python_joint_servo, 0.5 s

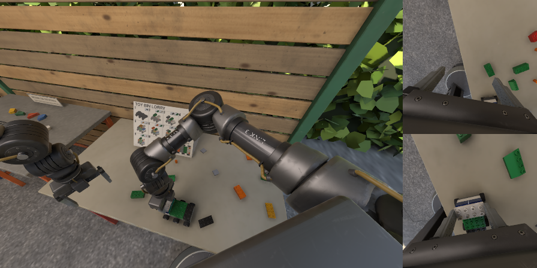R joints 89 -11 -114 100 -67 -5 -35, 378 43 91, 0 0 -100, 82 -57 0, 63. L joints 111 38 -128 115 -61 5 -166, 473 295 190, 0 0 -100, 52 -85 0, 110. Torso joints 788. Base. Camera 128 -27 708, 68 -24 -70, -33 -94 0
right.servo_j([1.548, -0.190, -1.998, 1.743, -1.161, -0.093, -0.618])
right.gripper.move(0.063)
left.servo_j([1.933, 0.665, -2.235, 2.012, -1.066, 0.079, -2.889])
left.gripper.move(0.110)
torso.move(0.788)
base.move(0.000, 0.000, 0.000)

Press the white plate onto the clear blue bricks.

right.servo_j([1.531, -0.193, -2.008, 1.731, -1.155, -0.104, -0.619])
right.gripper.move(0.051)
left.servo_j([1.932, 0.665, -2.236, 2.010, -1.065, 0.080, -2.890])
